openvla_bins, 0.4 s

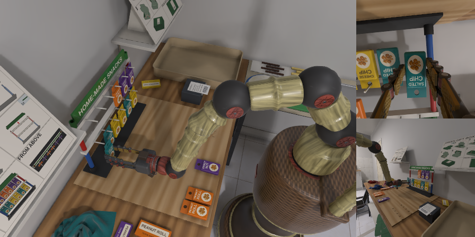R -273 149 1089, -95 -17 25, -30 69 -66, 46. Base. Camera 1832, 2 -65 -76

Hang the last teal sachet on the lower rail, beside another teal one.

109 126 135 128 127 129 86 128 128 128
